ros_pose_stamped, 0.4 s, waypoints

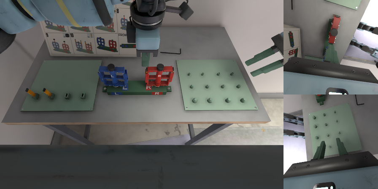R 494 -369 95, 0 62 -79, 100 1 0, 36. L 468 -10 148, 0 1 -100, -100 -1 0, 0. Base. Head 0 60. Camera 190 0 442, 50 0 -87, 0 -100 0
right_pose: {position: {x: 0.4935, y: -0.3690, z: 0.0947}, orientation: {x: -0.666, y: -0.672, z: -0.230, w: 0.230}}
right_gripper: {position: 0.0359}
left_pose: {position: {x: 0.4683, y: -0.0101, z: 0.1478}, orientation: {x: -0.711, y: 0.703, z: 0.002, w: 0.004}}
left_gripper: {position: 0.0000}
base: {forward: 0.0000, left: 0.0000, turn_left: 0.000}
head: {pan: 0.001, tilt: 1.049}

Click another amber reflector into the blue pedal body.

left_pose: {position: {x: 0.4683, y: -0.0067, z: 0.1343}, orientation: {x: -0.711, y: 0.703, z: 0.002, w: 0.003}}
head: {pan: 0.003, tilt: 1.048}
